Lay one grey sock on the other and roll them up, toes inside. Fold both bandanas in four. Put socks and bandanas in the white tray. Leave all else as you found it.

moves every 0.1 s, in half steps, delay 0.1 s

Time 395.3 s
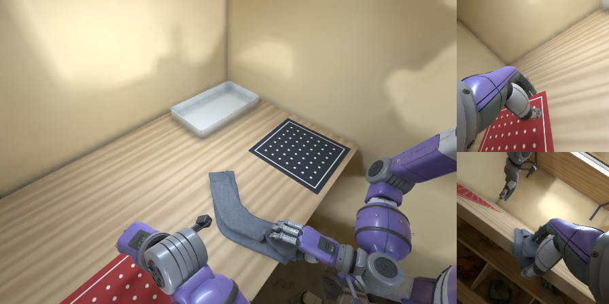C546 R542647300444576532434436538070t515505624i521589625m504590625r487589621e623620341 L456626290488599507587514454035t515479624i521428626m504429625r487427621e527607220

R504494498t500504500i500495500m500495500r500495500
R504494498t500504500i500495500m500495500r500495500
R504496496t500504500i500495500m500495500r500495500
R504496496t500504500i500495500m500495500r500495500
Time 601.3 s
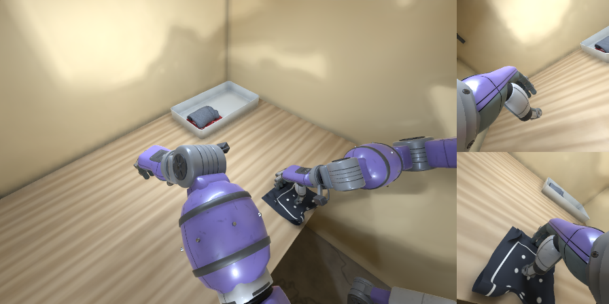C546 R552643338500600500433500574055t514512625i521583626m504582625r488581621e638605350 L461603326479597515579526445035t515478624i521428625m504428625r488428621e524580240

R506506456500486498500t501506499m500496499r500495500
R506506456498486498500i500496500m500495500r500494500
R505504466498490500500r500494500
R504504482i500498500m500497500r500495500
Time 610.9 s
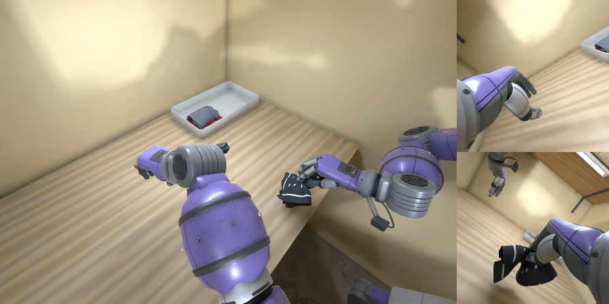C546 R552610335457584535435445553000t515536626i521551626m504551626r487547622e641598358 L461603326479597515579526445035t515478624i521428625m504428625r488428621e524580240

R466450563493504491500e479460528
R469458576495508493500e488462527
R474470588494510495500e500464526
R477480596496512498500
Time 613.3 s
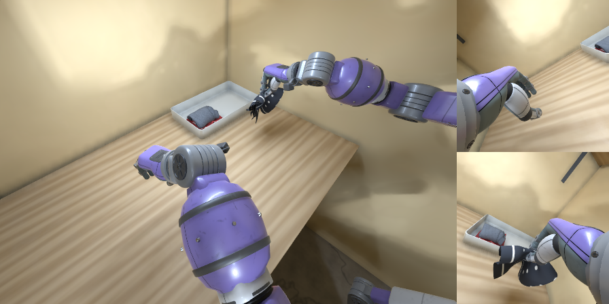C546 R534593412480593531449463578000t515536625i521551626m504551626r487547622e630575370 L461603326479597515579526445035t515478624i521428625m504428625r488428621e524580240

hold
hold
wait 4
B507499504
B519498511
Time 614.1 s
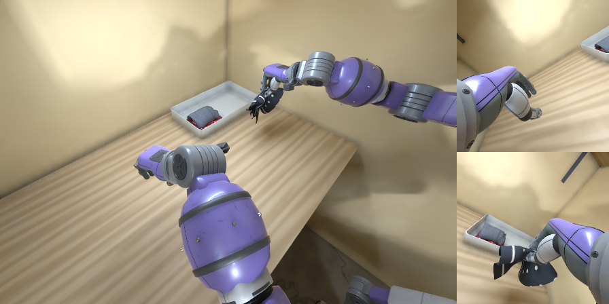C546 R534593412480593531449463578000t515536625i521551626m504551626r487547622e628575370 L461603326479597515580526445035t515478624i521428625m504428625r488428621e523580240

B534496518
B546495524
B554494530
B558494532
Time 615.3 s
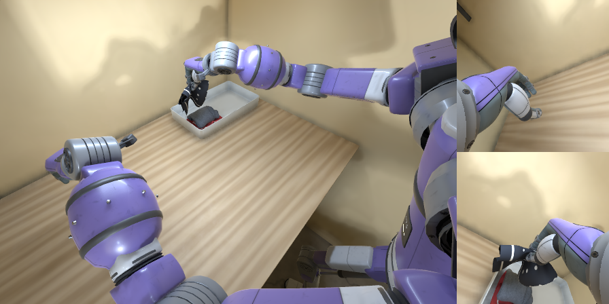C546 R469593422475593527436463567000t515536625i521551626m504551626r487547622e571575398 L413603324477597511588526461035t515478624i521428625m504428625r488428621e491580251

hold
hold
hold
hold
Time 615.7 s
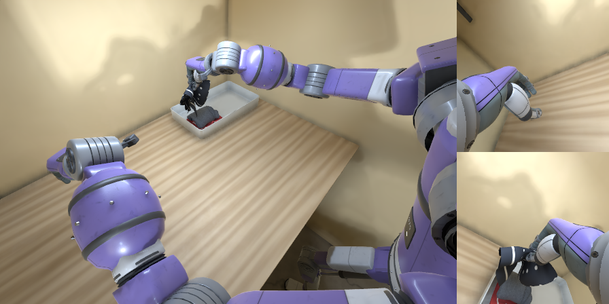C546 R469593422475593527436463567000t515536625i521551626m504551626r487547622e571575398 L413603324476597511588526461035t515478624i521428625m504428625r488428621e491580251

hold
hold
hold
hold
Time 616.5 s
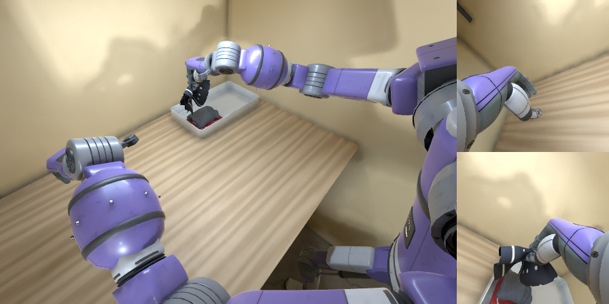C546 R469593422475593527436463567000t515536625i521551626m504551626r487547622e571575398 L413603324476597511588526461035t515478624i521428625m504428625r488428621e491580251

hold
hold
R519500530498500498500
R539502562496500498500
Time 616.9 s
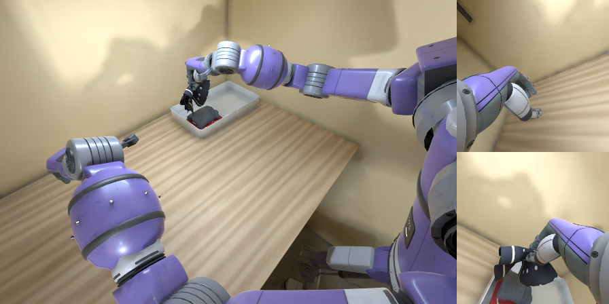C546 R471593424475593527436464567000t515536625i521551626m504551626r487547622e572575399 L413603324476597511588526461035t515478624i521428625m504428625r488428621e491580251

R553502583496498496500
R558502590494498495500
R558500591494500495500
R560502596494500495500e544476522
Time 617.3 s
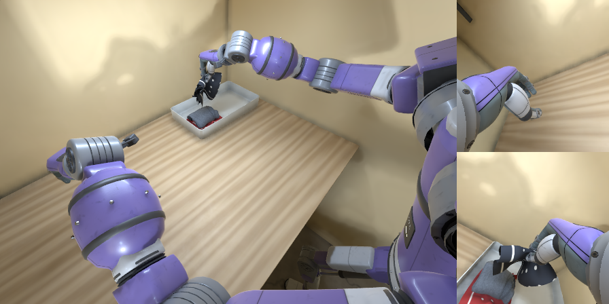C546 R483593443478595523434468568000t515536625i521551626m504551626r487547622e583572404 L413603324476597511588526461035t515478624i521428625m504428625r488428621e491580251

R560502594496498496500e538474519
R558502591496500496500e529478515
R553512587494500495500
R543524578492500495500
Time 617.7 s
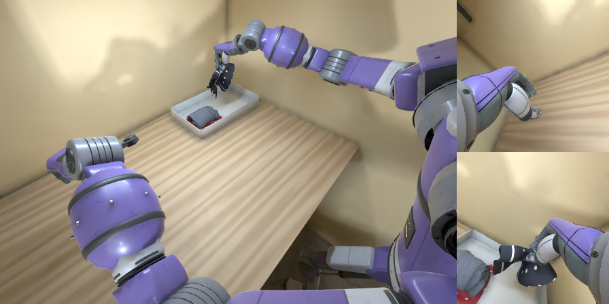C546 R495595463482596519432474569000t515536625i521551626m504551626r487547622e589567407 L414603324476597511588526461035t515478624i521428625m504428625r488428621e491580251

R529538563493500493500
R514552549493500491500
R499554536498500496500
R493550532504500502500
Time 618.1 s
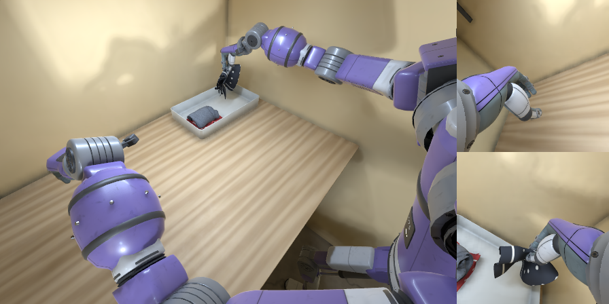C546 R499605474485598514431480570000t515537625i521551626m504551626r487547622e582567406 L413603324476597511588526461035t515478624i521428625m504428625r488428621e491580251

R494546522511500511500
R497540508517500516500
R511532489515500513500
R527526472509500509500
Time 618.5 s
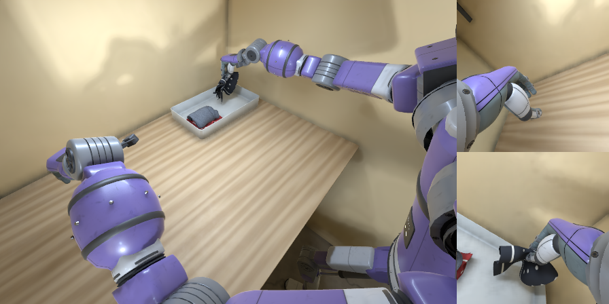C546 R499614476477595523434467567000t515536625i521551626m504551626r487547622e586573405 L413603324476597511588526461035t515478624i521428625m504428625r488428621e491580251

R533526467505500507500
R533530467506500505500
R531536469504500504500
R527538470502500502500
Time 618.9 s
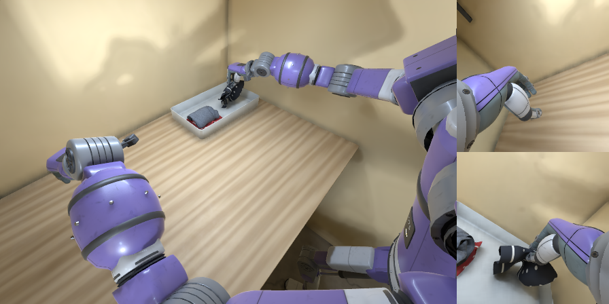C546 R506620470473592527435462566000t515536625i521551626m504551626r487547622e600579405 L413603324476597511588526461035t515478624i521428625m504428625r488428621e491580251

R527540472502500502500
R524542478502500502500e531514493
R517542485498500500500
R509542489496500496500
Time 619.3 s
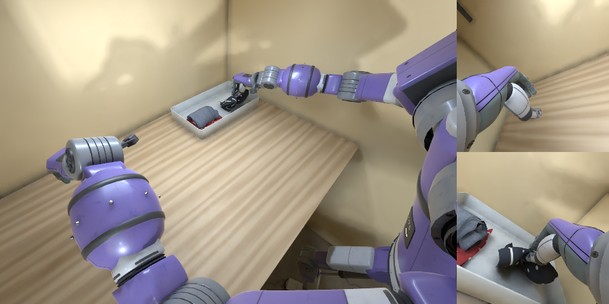C546 R511629465472592528436461566000t515536625i521551626m504551626r487547622e607582403 L413603324476597511588526461035t515478624i521428625m504428625r488428621e491580251

R502540496493500491500
R498536502491500491500
R498534504491500491500
R496532504491500491500
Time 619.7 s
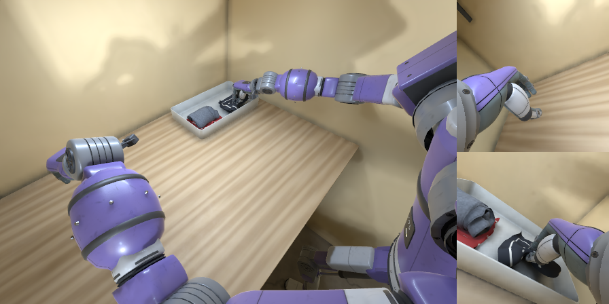C546 R511637464478595522433469568000t515536625i521551626m504551626r487547622e603584402 L413603324476597511588526461035t515478624i521428625m504428625r488428621e491580251

R496518504495500493500
hold
R500500498
hold
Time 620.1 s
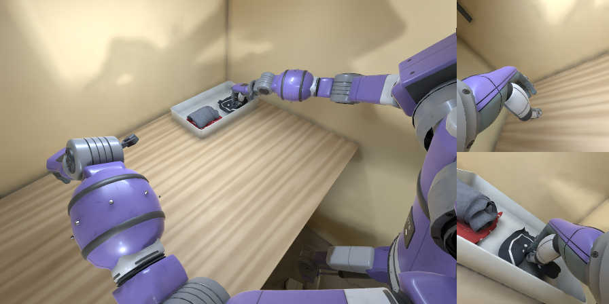C546 R511640465481596520433472568000t515536625i521551626m504551626r487547622e600583402 L413603324476597511588526461035t515478624i521428625m504428625r488428621e491580251

hold
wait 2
R502504500t501517495
R502508498t501511496i500497498m500500498r499505501
R502506498t500499498i501508500m500510499r499513501
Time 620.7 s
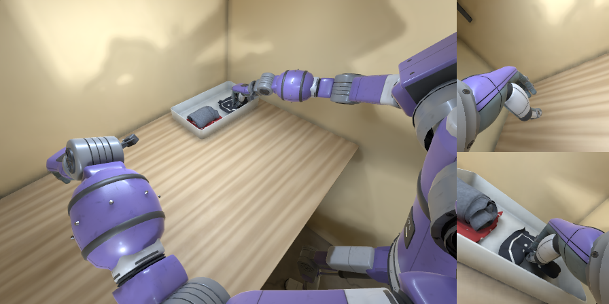C546 R511640464481596520433472568000t515537625i521552626m504551626r487548622e600584402 L413603324476597511588526461035t515478624i521428625m504428625r488428621e491580251

Rt500490499i500515499m500511498r500517500
Rt500487500i500515500m500514500r501511499
Rt500491501i500510500r501509499
Rt500497500i500503500m500505501
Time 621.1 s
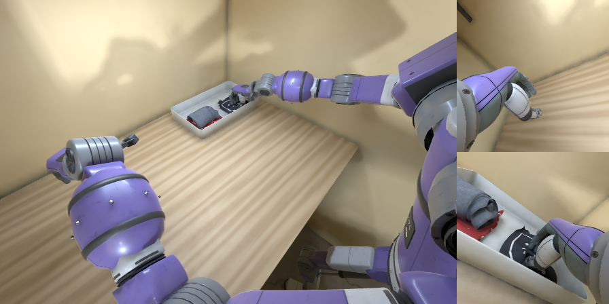C546 R511641464481596520433472568025t515527625i521567625m504566625r488565621e601584402 L413603324476597511588526461035t515478624i521428625m504428625r488428621e491580251

R500498500498500500500
R504488496493500493500
R507474493487500487500t500498500i500502500m500502500r500502500
R507464491485500487500t500495500i500504500m500504500r500505500
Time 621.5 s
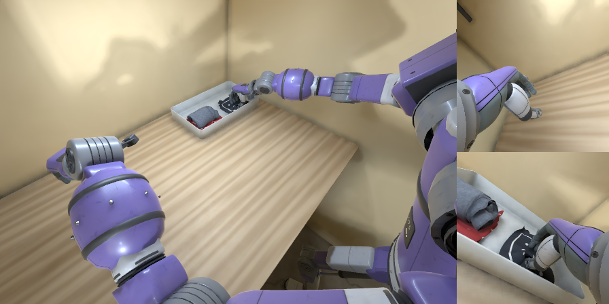C546 R512638463485598515431479570027t515526624i521568625m504568625r488568621e600581404 L413603324476597511588526461035t515478624i521428625m504428625r488428621e491580251

R507460491489500489500i500504500r500504500
R503452492
R499444494496502498500t500498500i500502500m500502500r500502500
R491434493496508498500t500493500i500507500m500507500r500507500
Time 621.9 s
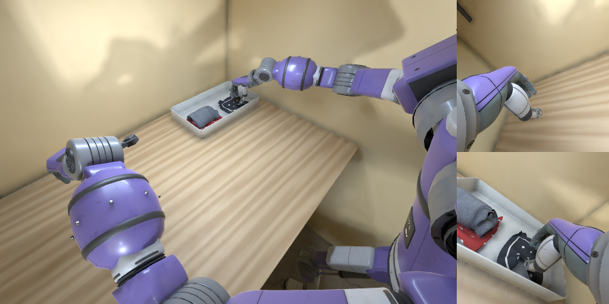C546 R513627461490599510431486571035t515522624i521572625m504572626r488573621e602576406 L413603324476597511588526461035t515478624i521428625m504428625r488428621e491580251

R485430491496516496500t500488500i500512500m500512500r500512500e485474509
R483434492494520495500t500489500
R484444495494520495500
R490466497
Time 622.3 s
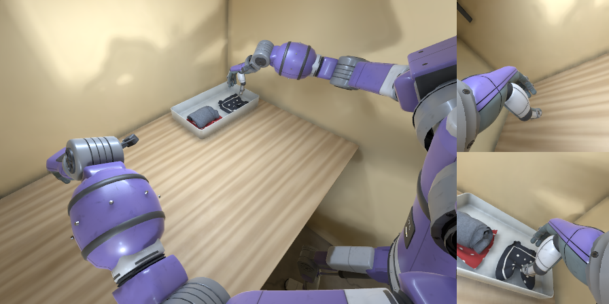C546 R510613460495600507441491580059t515510624i521583625m504583626r488584621e597572407 L413603324476597511588526461035t515478624i521428625m504428625r488428621e491580251

R496490498m500501500
hold
R500500500500500500500
R498504502t500504500i500497500m500497500r500497500
R489520511500498500500t500506500i500495500m500495500r500495500
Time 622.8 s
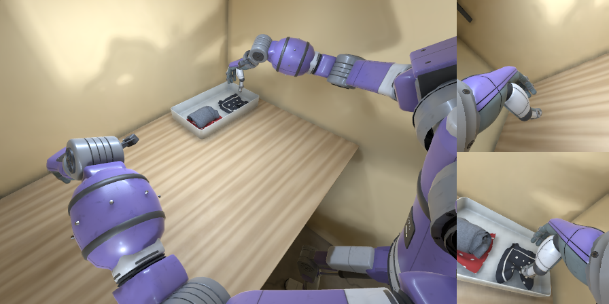C546 R509612459495600507442492581060t515509624i521584625m504584625r488584621e596571407 L413603324476597511588526461035t515478624i521428625m504428625r488428621e491580251

R478540520502494500500i500495500m500495500r500495500
R469558529502492502500t500504500i500495500m500495500r500495500
R465566535502492502500t500504500i500495500m500495500r500495500
R467560533502492502500t500504500m500496500
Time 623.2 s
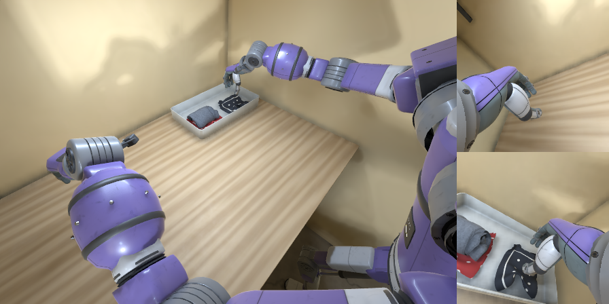C546 R504622465494600507438491578047t515515624i521577625m504578626r488578621e585575404 L413603324476597511588526461035t515478624i521428625m504428625r488428621e491580251

R476546524502494500500t500501500i500499500m500499500
R487526513502496500500t500505499i500497499m500498499
Rt500501500i500499500m500499500
Rt500504500i500497500m500498500
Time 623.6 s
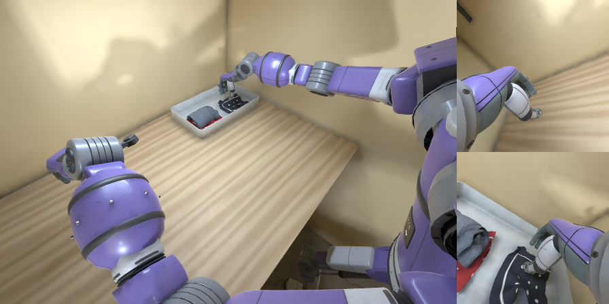C546 R500630469494600507435490576039t515520624i521573625m504574625r488575621e577575401 L413603324476597511588526461035t515478624i521428625m504428625r488428621e491580251

Rt500499500i500501500m500501500
R500502502i500501500m500501500
R504514500
R508528499
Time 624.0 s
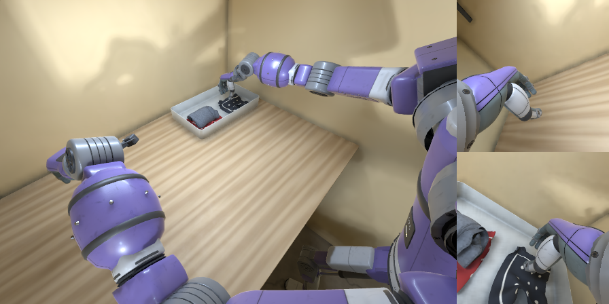C546 R500630469493599508435490576040t515519624i521574625m504575625r488575621e577575401 L413603324476597511588526461035t515478624i521428625m504428625r488428621e491580251

R510534499
R510532499
R513526493
R513518489
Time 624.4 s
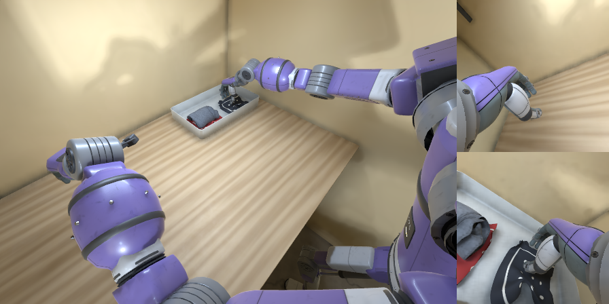C546 R502638468493600508435490576040t515519624i521574625m504575625r488575621e579578400 L413603324476597511588526461035t515478624i521428625m504428625r488428621e491580251

R515510489
R515508487
R515506485
R515504485
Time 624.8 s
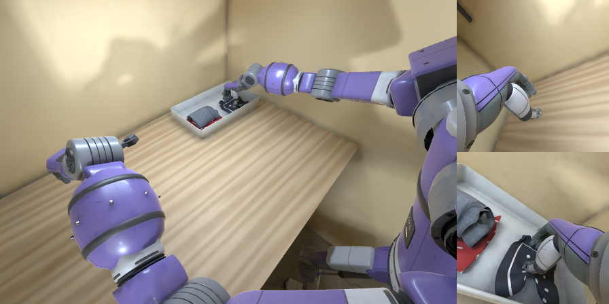C546 R505640466493599508435490576040t515519624i521574625m504575625r488575621e585581401 L413603324476597511588526461035t515478624i521428625m504428625r488428621e491580251

R513504485
R513506487
R511506487
R511504489e520496506
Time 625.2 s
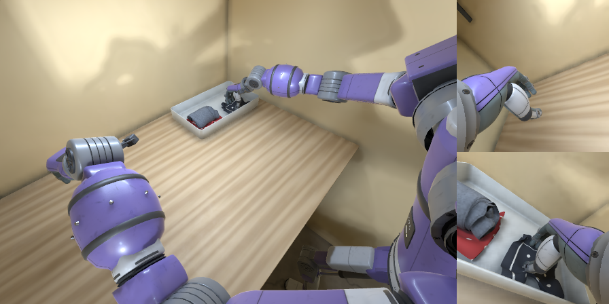C546 R508641463493599508435490576040t515519624i521574625m504575625r488575621e591582402 L413603324476597511588526461035t515478624i521428625m504428625r488428621e491580251

hold
hold
hold
hold
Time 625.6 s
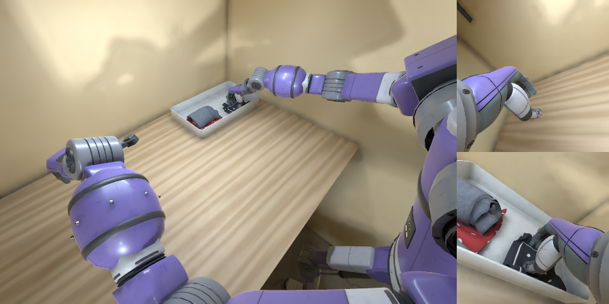C546 R509641462493599508435490576040t515519624i521574625m504575625r488575621e592581402 L413603324476597511588526461035t515478624i521428625m504428625r488428621e491580251

hold
R500500502496500496500
R496500504487500489500
R494500503483500486500
R494500501489500491500
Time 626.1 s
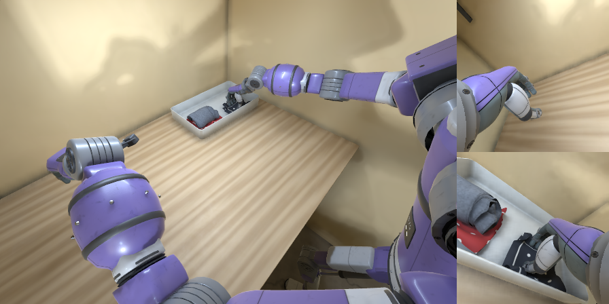C546 R509641462498600502435498576040t515519624i521574625m504575625r488575621e586579402 L413603324476597511588526461035t515478624i521428625m504428625r488428621e491580251

R498502502
hold
R500504500500500500500
hold
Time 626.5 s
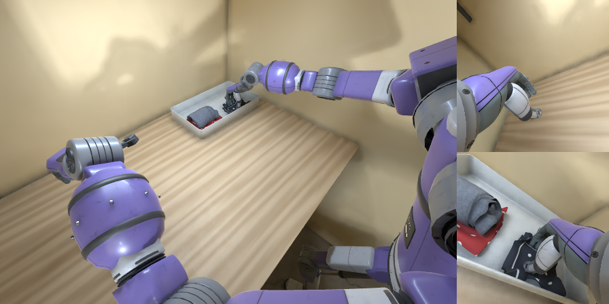C546 R509642462501600498435502576040t515519624i521574625m504575625r488575621e584579401 L413603324476597511588526461035t515478624i521428625m504428625r488428621e491580251

R500506500
R500500500
hold
hold
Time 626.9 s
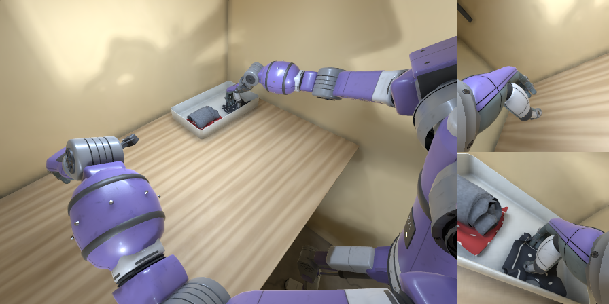C546 R509642462501600498435502576040t515519624i521574625m504574625r488575621e584579401 L413603324476597511588526461035t515478624i521428625m504428625r488428621e491580251

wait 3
R500502500
R500504500
hold
R500504500498500498500t500497500i500503500m499503500r500502500
R500504502i500504501m499504501
R498502504i500505500m499505501r500503500
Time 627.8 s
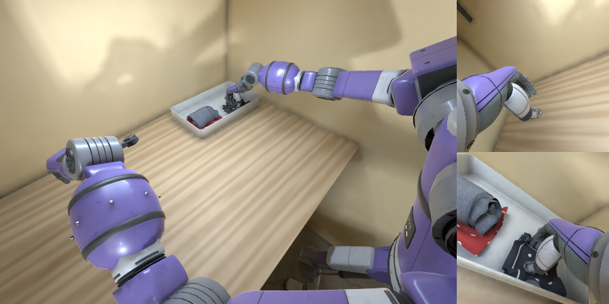C546 R509642462502600498435503576042t515518624i521575625m504575625r488576621e583579401 L413603324476597511588526461035t515478624i521428625m504428625r488428621e491580251

R498504504t500497500i500507500m500507501r500504500
R496504504m500505501r500502500
R496504504t500495501i500508500m500509501r500505500
R496504504t500497501i500505500m500507501r500503500
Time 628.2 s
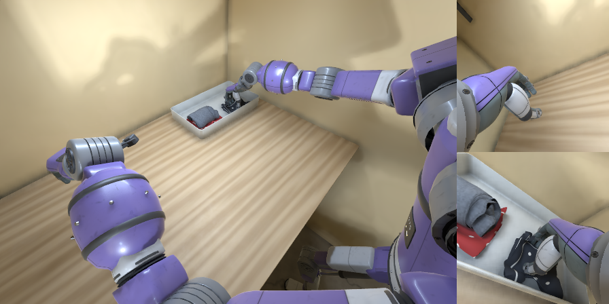C546 R508642463502600498435503576051t515515624i521581625m504579625r488580621e580578401 L413603324476597511588526461035t515478624i521428625m504428625r488428621e491580251

R496504504t500494500i500508500m500511500r500506500
R496504504t500497500i500502500m501508500r500503500
R496504504t500494500i500503500m501510500r500505500
R497504506t500496500i501500500
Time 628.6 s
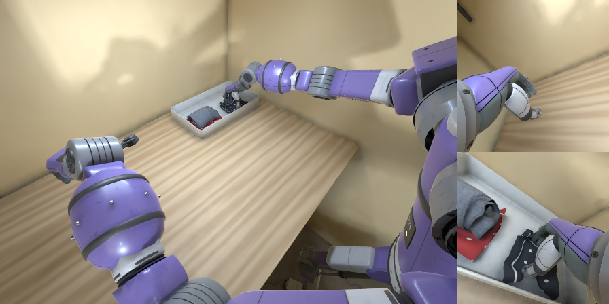C546 R507642464502600498435503576064t515509625i521588625m504588625r488585621e578578400 L413603324476597511588526461035t515478624i521428625m504428625r488428621e491580251

R495504506t500494500i500503500m500510500r500506500
R496504504r500504500
R496504504t500494500i500505500m500509500r500505500
Rt500496500
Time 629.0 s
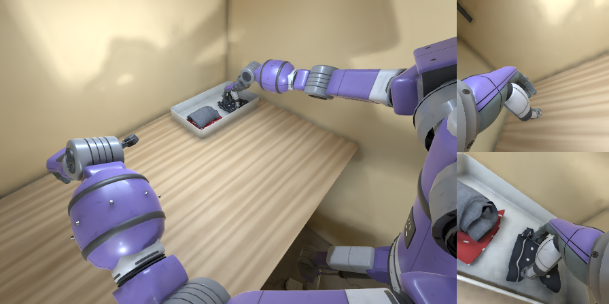C546 R506642465502600498435503576076t515503625i521591625m504596624r487591621e575576399 L413603324476597511588526461035t515478624i521428625m504428625r488428621e491580251

Rm500504501
R500504500m500501501
Rt500503500i500497500m500499500r500497500
Rt500508501i500495501m500497501
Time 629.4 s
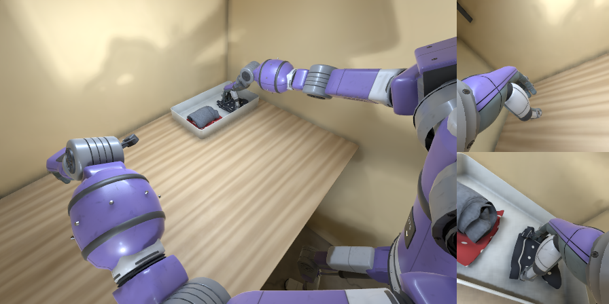C546 R506642465502600498435503576082t515500625i521594625m504600625r487594622e574576399 L413603324476597511588526461035t515478624i521428625m504428625r488428621e491580251

Rt501512501i499493501m500495501r500497500
Rr500498500
Rt500504500i500497500
Rt500499499m500497500r500498500
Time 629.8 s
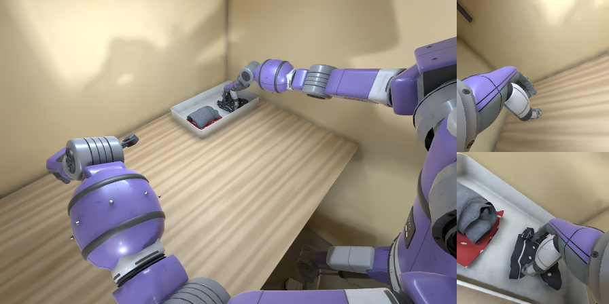C546 R506642465502600498435502576066t516511626i521588626m504597625r488590621e574576399 L413603324476597511588526461035t515478624i521428625m504428625r488428621e491580251

Rt500497499m500497500r500497500
Rm500497500r500497500
Rm500496500r500496500
Rt500499500
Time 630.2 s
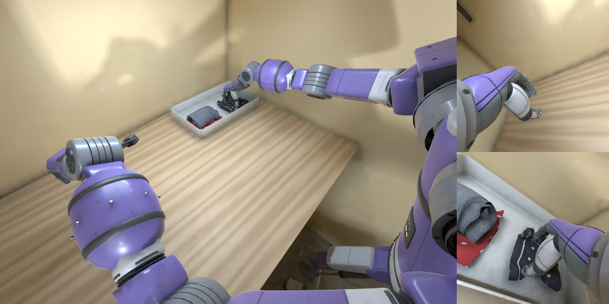C546 R506642465502600498435502576067t515508625i521587626m505594625r488586621e574576399 L413603324476597511588526461035t515478624i521428625m504428625r488428621e491580251

Ri500499499
Rt500499500
Rr500499500
Rm499498500r500498500
